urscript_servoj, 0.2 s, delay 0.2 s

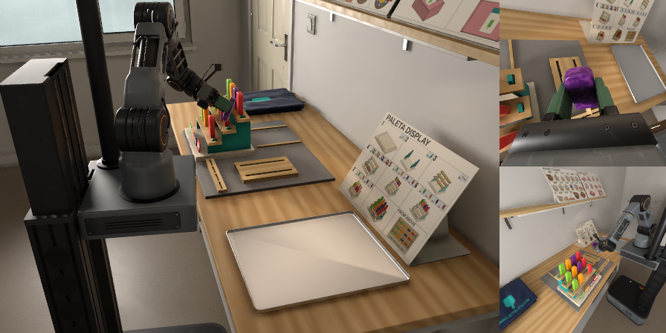R joints -80 37 101 -63 75 -74, 298 404 250, 81 -31 -49, -6 -89 45, 39. Torso joints 579. Base. Camera 208 -1085 775, 10 89 -45, 99 -12 -1
servoj([-1.3889, 0.6510, 1.7644, -1.0930, 1.3014, -1.2938])
rq_move(149)
set_torso([0.579])
set_base([0.000, 0.000, 0.0000])

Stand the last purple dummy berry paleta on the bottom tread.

servoj([-1.5433, 0.7724, 1.5296, -1.3080, 1.3428, -1.1103])
rq_move(176)
set_base([0.000, 0.000, 0.0004])
